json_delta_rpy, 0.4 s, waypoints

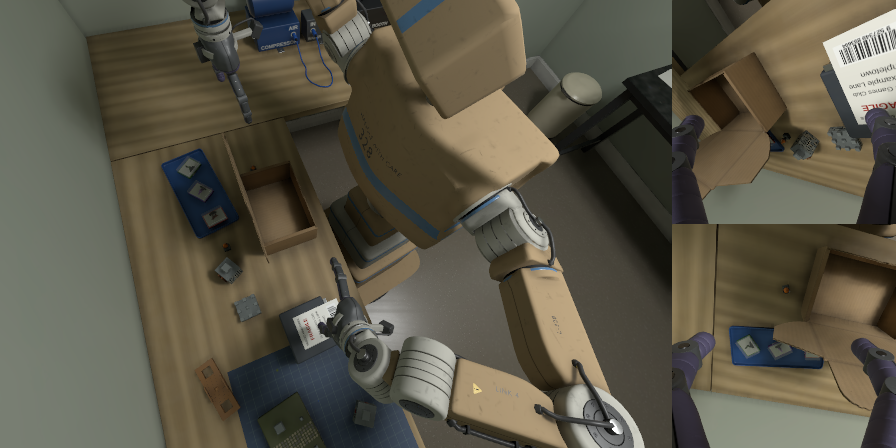R 325 -272 302, -1 0 -100, -2 100 0, 112, tips 0 -65 147, 0 64 147. L 352 184 174, -8 -60 -80, 55 64 -53, 126, tips 0 75 146, 0 -74 147. Base. Camera 440 237 828, -27 -26 -93, -85 52 10

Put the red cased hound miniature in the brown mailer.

{"right": {"position": {"x": 76.3, "y": -51.8, "z": -35.9}, "rotation": {"roll": 2.4, "pitch": -0.9, "yaw": 19.9}, "grip": 0.74, "thumb": {"thumb_x": 0.0, "thumb_y": 10.4, "thumb_z": -0.7}, "index": {"index_x": 0.0, "index_y": -10.0, "index_z": -0.7}}, "left": {"position": {"x": 0.2, "y": -0.5, "z": -0.1}, "rotation": {"roll": 0.2, "pitch": -0.5, "yaw": -0.6}}, "base": {"forward": 0.4, "left": -0.7, "turn_left": 0.0}}
